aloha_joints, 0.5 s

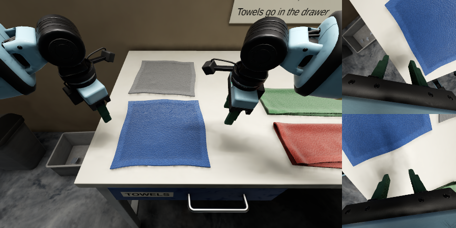R joints 130 38 -91 104 88 -88 -14, 544 -164 892, 16 0 -99, 97 -17 16, 47. L joints 127 42 -86 103 88 -92 16, 546 198 892, 13 0 -99, -70 -71 -9, 50. Torso joints 315. Base. Head 0 46. Camera 223 0 1217, 70 0 -72, 0 -100 0
[2.213, 0.730, -1.506, 1.794, 1.530, -1.607, 0.276, 0.45, 2.270, 0.663, -1.583, 1.815, 1.530, -1.537, -0.251, 0.43, 0.315, 0.000, 0.000, 0.000, 0.000, 0.801]

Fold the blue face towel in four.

[2.180, 0.642, -1.515, 1.716, 1.544, -1.607, -0.061, 0.42, 2.246, 0.550, -1.608, 1.697, 1.573, -1.535, -0.331, 0.43, 0.317, 0.000, 0.000, 0.000, 0.000, 0.801]
